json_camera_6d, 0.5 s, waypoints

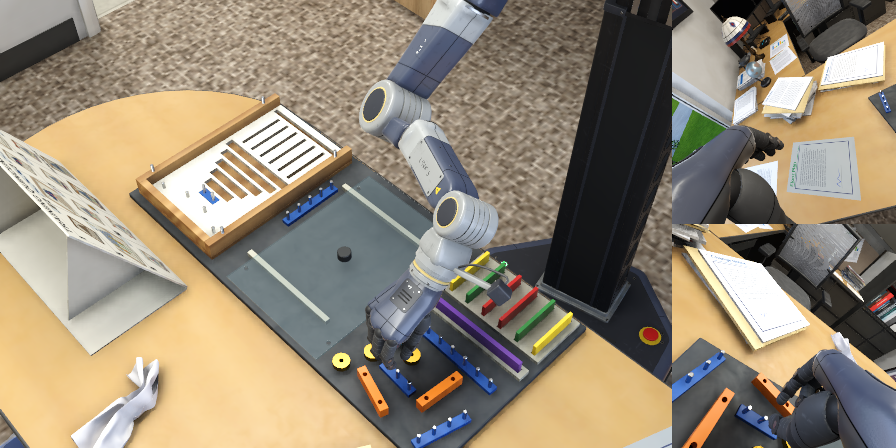R 92 196 1294, -2 69 72, -78 44 -45, 3, tips 15 34 124, 16 60 125, 7 44 75, -10 40 66, -21 39 60. L 528 10 989, 4 65 76, 58 -64 51, 96, tips 15 12 123, 21 -106 124, 4 -106 125, -13 -107 122, -28 -104 102. Base. Camera 1189, -4 -65 -76
{"right": {"position": [0.092, 0.196, 1.294], "rotation": [0.623, 0.575, -0.531, -0.782, 0.436, -0.445], "gripper": 0.003, "thumb": [0.015, 0.034, 0.124], "index": [0.016, 0.060, 0.125], "middle": [0.007, 0.044, 0.075], "ring": [-0.010, 0.040, 0.066], "little": [-0.021, 0.039, 0.060]}, "left": {"position": [0.528, 0.010, 0.989], "rotation": [-0.816, -0.418, 0.399, 0.576, -0.636, 0.513], "gripper": 0.096, "thumb": [0.015, 0.012, 0.123], "index": [0.021, -0.106, 0.124], "middle": [0.004, -0.106, 0.125], "ring": [-0.013, -0.107, 0.122], "little": [-0.028, -0.104, 0.102]}, "base": [0.000, 0.000, 0.000]}

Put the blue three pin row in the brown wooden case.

{"right": {"position": [0.092, 0.211, 1.315], "rotation": [0.623, 0.574, -0.531, -0.782, 0.436, -0.445], "gripper": 0.003, "thumb": [0.015, 0.034, 0.124], "index": [0.015, 0.060, 0.125], "middle": [0.007, 0.044, 0.075], "ring": [-0.010, 0.040, 0.065], "little": [-0.021, 0.039, 0.060]}, "left": {"position": [0.528, 0.010, 0.989], "rotation": [-0.816, -0.418, 0.399, 0.576, -0.637, 0.512], "gripper": 0.096, "thumb": [0.015, 0.012, 0.123], "index": [0.021, -0.106, 0.124], "middle": [0.004, -0.106, 0.125], "ring": [-0.013, -0.107, 0.122], "little": [-0.028, -0.104, 0.102]}, "base": [0.000, 0.000, 0.000]}
